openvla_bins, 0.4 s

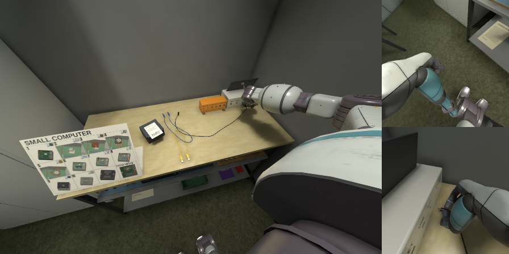R 436 -163 1015, -17 29 94, 98 -8 20, 0, tips 25 44 133, 27 69 136, 9 55 79. L -234 668 539, 47 52 71, 88 -36 -32, 119, tips 21 14 152, 30 -130 154, 6 -130 154. Base. Head -31 49. Camera 1496, 0 -66 -76

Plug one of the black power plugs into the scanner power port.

123 119 134 126 128 126 1 128 128 128 128 128 128 128 128 128 128 128 128 128 128 128 255 128 128 128 128 128 128 128 128 128 128 128 128 128 128
